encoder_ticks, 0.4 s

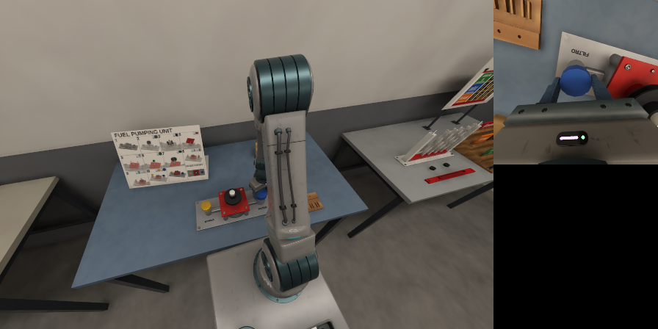R joints 0 25 -12 140 18 17 135, 376 -59 82, 0 0 -100, -29 96 0, 59. Torso joints 600. Base. Camera -2 127 759, 63 -19 -75, -29 -96 0
2043,2327,1908,3642,2254,2237,3585,59,600,0,0,2048

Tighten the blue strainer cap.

2040,2327,1906,3642,2258,2237,3593,72,600,0,0,2048
